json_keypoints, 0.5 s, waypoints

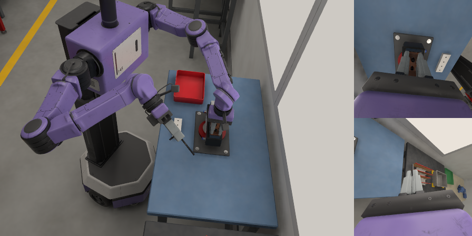R 522 -277 1167, 81 -13 -57, 43 -54 73, 4. L 588 -48 990, 0 -1 -100, -94 -34 1, 22. Base. Camera 761 -841 1980, -26 59 -76, 87 48 7
{"right": {"points": [424.6, -261.7, 1234.9, 516.9, -270.8, 1157.7, 527.2, -283.8, 1175.5]}, "left": {"points": [588.5, -47.3, 1110.0, 568.4, -55.0, 990.1, 607.8, -40.9, 989.9]}, "base": [0.0, 0.0, 0.000]}

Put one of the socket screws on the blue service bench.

{"right": {"points": [425.2, -261.7, 1234.8, 517.7, -271.6, 1158.3, 526.5, -282.6, 1173.1]}, "left": {"points": [588.1, -48.0, 1108.8, 578.0, -52.1, 988.9, 596.8, -45.3, 988.7]}}
